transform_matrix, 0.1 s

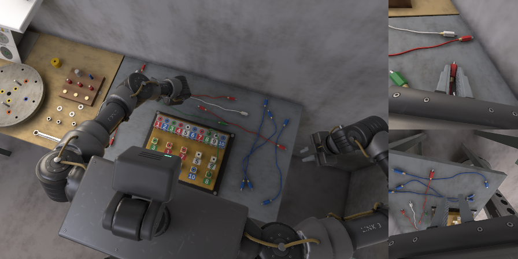R 412 -382 196, -13 28 -95, -91 -42 0, 21. L 593 328 15, 40 70 -59, 87 -50 0, 13. Base. Camera 83 -101 1238, 27 13 -95, 32 -95 -4
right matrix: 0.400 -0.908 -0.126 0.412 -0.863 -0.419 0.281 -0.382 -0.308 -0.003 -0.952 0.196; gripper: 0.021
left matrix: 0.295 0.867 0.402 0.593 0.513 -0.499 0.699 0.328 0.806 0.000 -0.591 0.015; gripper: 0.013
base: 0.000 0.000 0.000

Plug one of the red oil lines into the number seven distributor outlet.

right matrix: 0.400 -0.908 -0.127 0.412 -0.864 -0.419 0.280 -0.381 -0.308 -0.002 -0.952 0.196
left matrix: 0.297 0.867 0.400 0.593 0.515 -0.498 0.697 0.329 0.804 -0.001 -0.595 0.017; gripper: 0.000
